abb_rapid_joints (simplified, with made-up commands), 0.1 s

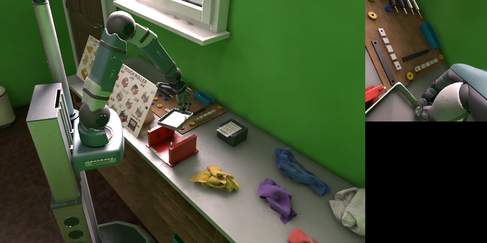R joints -27 20 124 9 -20, 468 213 1043, -3 -25 -97, 71 67 -20, 0, tips 15 40 124, 19 53 124, 4 52 124. Torso joints 747. Base. Camera 131 -979 1890, 22 78 -59, 97 -25 2
MoveAbsJ [-27.2,20.2,124.3,8.8,-20.1], v10, fine, tool0;
g_MoveTo 0.0;
Set_thumb [15.1,40.3,123.6];
Set_index [19.2,52.8,124.3];
Set_middle [3.7,52.0,123.9];
Set_torso [747.4];
Set_base [0.0,0.0,0.0];

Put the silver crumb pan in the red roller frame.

MoveAbsJ [-23.3,21.0,131.1,-1.8,-7.2], v500, fine, tool0;
Set_thumb [18.1,67.3,110.6];
Set_index [19.8,34.3,114.8];
Set_middle [5.0,44.7,119.7];
